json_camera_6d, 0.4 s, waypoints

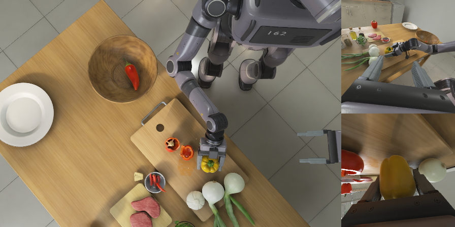R 153 206 1145, -5 83 55, 100 7 -1, 73. L 416 107 917, -91 8 41, -4 -99 11, 72. Camera 1236, 0 -11 -99
{"right": {"position": [0.153, 0.206, 1.145], "rotation": [0.045, -0.550, 0.834, 0.998, 0.070, -0.007], "gripper": 0.073}, "left": {"position": [0.416, 0.107, 0.917], "rotation": [-0.416, -0.084, -0.905, -0.038, -0.993, 0.109], "gripper": 0.072}}

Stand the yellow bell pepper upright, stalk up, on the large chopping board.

{"right": {"position": [0.153, 0.206, 1.151], "rotation": [0.045, -0.551, 0.833, 0.997, 0.071, -0.006], "gripper": 0.067}, "left": {"position": [0.416, 0.107, 0.917], "rotation": [-0.416, -0.084, -0.905, -0.038, -0.993, 0.110], "gripper": 0.072}}
